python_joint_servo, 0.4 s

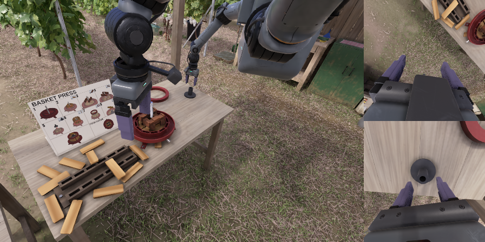R joints 64 66 -124 68 -32 9 -156, 339 -596 895, 0 0 -100, 97 -24 0, 60. L joints 1 123 -4 131 -65 23 135, 323 425 1305, 0 0 -100, 0 -100 0, 94. Torso joints 657. Base. Camera 156 756 1610, 13 -76 -63, -97 -23 8
right.servo_j([1.125, 1.151, -2.169, 1.185, -0.560, 0.152, -2.720])
right.gripper.move(0.060)
left.servo_j([0.021, 2.153, -0.074, 2.290, -1.132, 0.398, 2.351])
left.gripper.move(0.094)
torso.move(0.657)
base.move(0.000, 0.000, 0.000)

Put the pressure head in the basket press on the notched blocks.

right.servo_j([1.108, 1.136, -2.169, 1.162, -0.547, 0.161, -2.716])
